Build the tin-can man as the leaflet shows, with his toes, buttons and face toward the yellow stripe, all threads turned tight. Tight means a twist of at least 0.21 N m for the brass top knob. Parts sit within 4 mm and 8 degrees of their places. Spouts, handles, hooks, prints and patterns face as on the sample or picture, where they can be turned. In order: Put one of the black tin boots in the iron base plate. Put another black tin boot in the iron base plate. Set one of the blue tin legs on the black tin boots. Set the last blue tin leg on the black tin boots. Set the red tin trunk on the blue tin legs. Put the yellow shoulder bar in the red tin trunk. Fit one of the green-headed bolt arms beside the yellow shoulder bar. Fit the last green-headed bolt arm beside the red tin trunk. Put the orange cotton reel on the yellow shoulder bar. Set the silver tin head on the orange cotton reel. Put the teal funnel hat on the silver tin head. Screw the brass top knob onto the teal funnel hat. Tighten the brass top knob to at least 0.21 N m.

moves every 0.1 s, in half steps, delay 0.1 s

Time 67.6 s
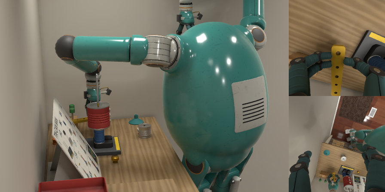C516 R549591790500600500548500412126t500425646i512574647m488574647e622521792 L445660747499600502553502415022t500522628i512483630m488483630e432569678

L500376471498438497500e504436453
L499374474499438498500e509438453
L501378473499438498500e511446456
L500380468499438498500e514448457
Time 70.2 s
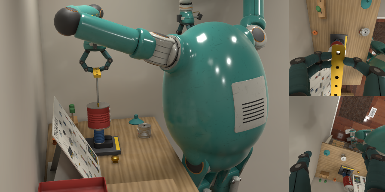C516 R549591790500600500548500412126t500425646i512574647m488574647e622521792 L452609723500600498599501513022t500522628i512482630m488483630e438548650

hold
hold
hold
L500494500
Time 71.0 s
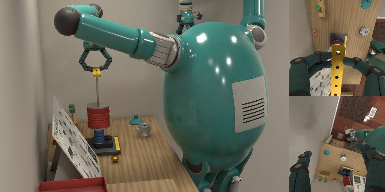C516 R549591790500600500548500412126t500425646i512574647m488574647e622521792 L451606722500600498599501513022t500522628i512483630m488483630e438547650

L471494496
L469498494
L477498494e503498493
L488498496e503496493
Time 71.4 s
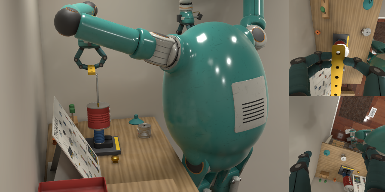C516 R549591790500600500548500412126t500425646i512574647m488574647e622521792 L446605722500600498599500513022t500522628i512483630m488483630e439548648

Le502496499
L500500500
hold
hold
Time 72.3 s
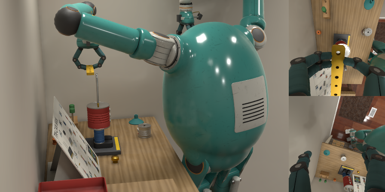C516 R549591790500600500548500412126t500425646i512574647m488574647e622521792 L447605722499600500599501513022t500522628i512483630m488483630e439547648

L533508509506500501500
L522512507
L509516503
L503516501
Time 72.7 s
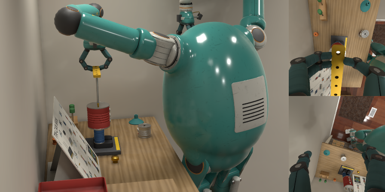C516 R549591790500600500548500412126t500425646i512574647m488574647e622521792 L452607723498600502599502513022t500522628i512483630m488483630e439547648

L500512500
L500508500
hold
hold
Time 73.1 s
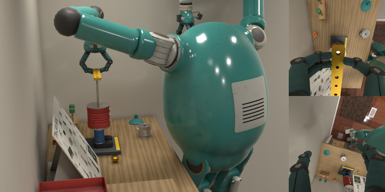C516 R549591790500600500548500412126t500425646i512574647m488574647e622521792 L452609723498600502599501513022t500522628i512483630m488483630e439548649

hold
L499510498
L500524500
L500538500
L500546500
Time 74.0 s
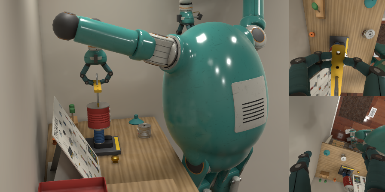C516 R549591790500600500548500412126t500425646i512574647m488574647e622521792 L452624723498600502599501513022t500522628i512483630m488483630e436553650

L500550500
L500544500501500502500
L499536498
L498524501
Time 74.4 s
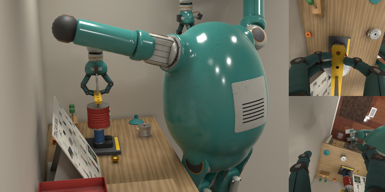C516 R549591790500600500548500412126t500425646i512574647m488574647e622521792 L452634723498600502599502513022t500522628i512483630m488483630e436554652

L500518500
L500518500
L500518500
L499516498
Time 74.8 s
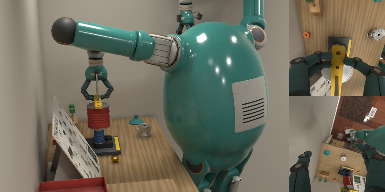C516 R549591790500600500548500412126t500425646i512574647m488574647e622521792 L452638723498600502599502513022t500522628i512483630m488483630e435556653

hold
hold
L500504500
hold
Lt500490496i500509495m500508497
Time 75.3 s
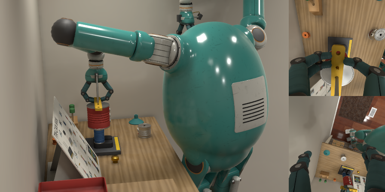C516 R549591790500600500548500412126t500425646i512574647m488574647e622521792 L452640723498600502599502513022t500522628i512483630m488483630e435557653

L500502500t500497499i500503499m500503499
L500500500t500501500i500499500m500499500
Lt500502500i500498500m500498500
L500498500t500503500i500497500m500497500
L500492500t500504500i500496500m500496500
L500484500t500505501i500493500m500493500
L500470500t500502501
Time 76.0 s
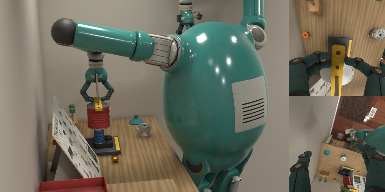C516 R549591790500600500548500412126t500425646i512574647m488574647e622521792 L452639723498600502599502513030t500526628i512479630m488479630e435556653

L500462500i500496500m500496501
L500468500t500499500
L500478500t500499500
L500488500
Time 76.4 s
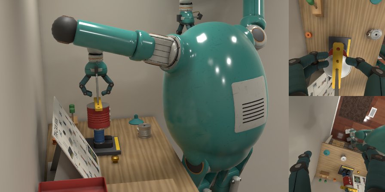C516 R549591790500600500548500412126t500425646i512574647m488574647e622521792 L452633723498600502599502513036t500528629i512474631m488474631e436555652

hold
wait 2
Lt500505506i500494506m500494506
Lt500519515i500480514m500480514
Lt500536517i500463516m500463516
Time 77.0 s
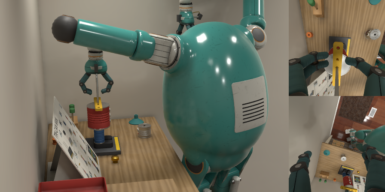C516 R549591790500600500548500412126t500425646i512574647m488574647e622521792 L452631723498600502599502513041t500530632i512471634m488471634e436554651

Lt500537511i500459510m500459510
Lt500530502i500472503
hold
Lt500508498i500496499m500496499
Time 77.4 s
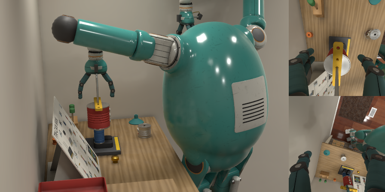C516 R549591790500600500548500412126t500425646i512574647m488574647e622521792 L452631723498600502599502513125t500570647i512428647m488428647e436554651

hold
L498502501t500496500i500504500m500504500
L492504510499504498500t500487500i500512500m500512500
L485506525497510499500i500512500
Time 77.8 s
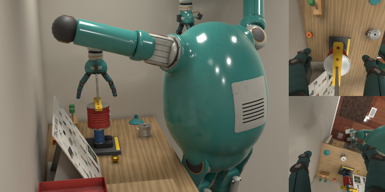C516 R549591790500600500548500412126t500425646i512574647m488574647e622521792 L452631723498600502599502513126t500574645i512427647m488427647e436554651

L473512545496520501500t500489500i500511500m500510500
L461518563493528500500t500493500i500511500m500510500e488508571
L448522584491534501500t500495500i500511500m500511500e490512592
L439524598491540501500t500495500i500511500m500510500e496522607
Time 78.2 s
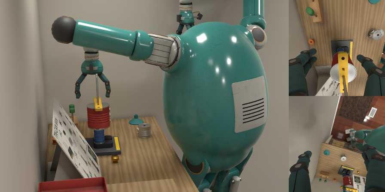C516 R549591790500600500548500412126t500425646i512574647m488574647e622521792 L446634732499600499600501499101t500560646i512442647m488441647e434556662

L435528603489544502500t500494500i500511500m500510500
L435530603491544504500t500493500i500511500m500511500
L436530605491544504500t500492500i500512500m500511500
L436528602492544506500t500492500i500512500m500511500
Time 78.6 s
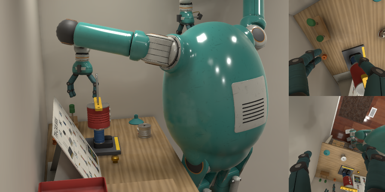C516 R549591790500600500548500412126t500425646i512574647m488574647e622521792 L431640756497600491593500464079t500552646i512457647m488455647e435565692

L443524590492538506500t500491500i500512500m500512500
L453520573493532507500t500491500i500511500m500512500
L469514550496522505500t500492500i500505500m500511500
L480508531498514504500t500489500i500505500m500506500
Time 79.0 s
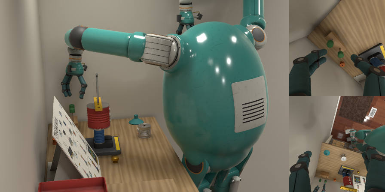C516 R549591790500600500548500412126t500425646i512574647m488574647e622521792 L420645774491599487581499441055t500542646i512470647m488468647e444573712

L489504515t500488500m500504500
Lt500498499i500503499m500503499
Lt500492498i500508498m500508498
Lt500498499i500501499m500501499
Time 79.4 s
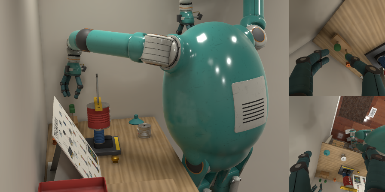C516 R549591790500600500548500412126t500425646i512574647m488574647e622521792 L418646777490599486578500438041t500532646i512473647m488473647e446574715

Lt500490499i500505499m500505499
Lt500499501i500497501m500496501
L500500500500502500500t500498500i500501500m500501500
Lt500502501i500496501m500496501
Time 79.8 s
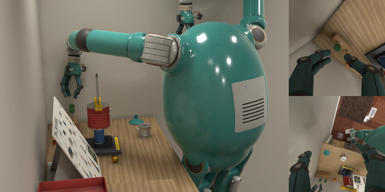C516 R549591790500600500548500412126t500425646i512574647m488574647e622521792 L418646777489599486578500438031t500526645i512477646m488477646e446574715

L500500500500500500500
hold
hold
L500514500
L501530497
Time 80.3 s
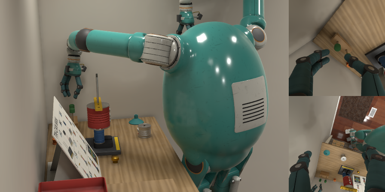C516 R549591790500600500548500412126t500425646i512574647m488574647e622521792 L418646777489599486578500437037t500528645i512474647m488474647e445574715

L501546497
L502550499t500496500i500504500m500505500
L502542499t500495500i500505500
L499528498t500495500m500506500
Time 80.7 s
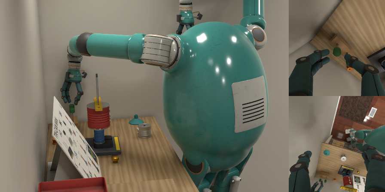C516 R549591790500600500548500412126t500425646i512574647m488574647e622521792 L418655777490599486578500437036t500527646i512474647m488474647e446579715

L500514500t500495500i500505500m500506500
Lt500495500i500505500m500506500
Lt500495500i500505500m500506500
L500500500t500495500i500505500m500506500
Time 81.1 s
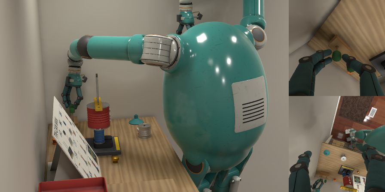C516 R549591790500600500548500412126t500425646i512574647m488574647e622521792 L418659777489599486578500437021t500520645i512481647m488482647e446581716

Lt500495500i500505500m500506500
Lt500499500i500505500m500501500
L500498500t500496498i500503499m500504498
L500488500t500486494i500509496m500511495
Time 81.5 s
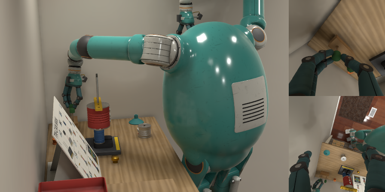C516 R549591790500600500548500412126t500425646i512574647m488574647e622521792 L418659777489599487578500437016t500518646i512484647m488485647e446581716

L500472500t500478490i500515494m500517493
L500450500t500482492i500512495m500514494
L500434500
L500426500t500484493
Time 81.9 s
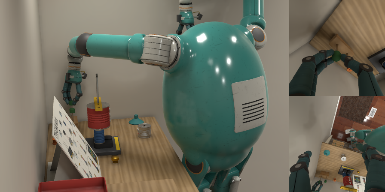C516 R549591790500600500548500412126t500425646i512574647m488574647e622521792 L418653777489599487578500437013t500516645i512485646m488486646e445577715

L501428497
L500428493500496500500
L500430486500494500500
L498432472500490500500e488452472
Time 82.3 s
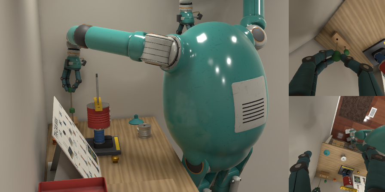C516 R549591790500600500548500412126t500425646i512574647m488574647e622521792 L418635776489599487579500439013t500516645i512485646m488486646e444567711

L498434458499486498500
L497438432499476498500
L495442411500468500500
L493444394500462500500t500483492i500513494m500514494
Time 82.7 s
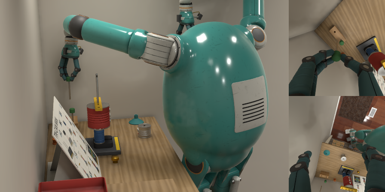C516 R549591790500600500548500412126t500425646i512574647m488574647e622521792 L417623767491598485585500448013t500516645i512485646m488486646e440559703

L497446386499460498500t500480491i500515494m500516494
L507448383499458498500t500478490i500517493m500518493
L521452386499456498500t500477489m500519492
L541458390501454497500
